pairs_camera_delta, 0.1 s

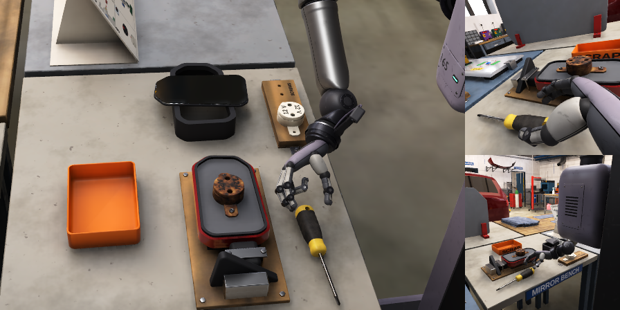R 133 79 1292, 18 93 -33, -97 11 -20, 51, tips 12 8 104, 20 71 105, 5 71 106, -8 34 55. Base. Camera 969, 6 -74 -67

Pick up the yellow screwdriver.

position x=-3 y=+24 z=+11 rotation rx=-3.0 ry=+0.3 rz=-0.4 grip=-1 thumb thumb_x=+0 thumb_y=+0 thumb_z=+0 index index_x=+0 index_y=+0 index_z=+0 middle middle_x=+0 middle_y=+0 middle_z=+0 ring ring_x=+0 ring_y=+0 ring_z=+0 | base forward=+0 left=+0 turn_left=+0.0
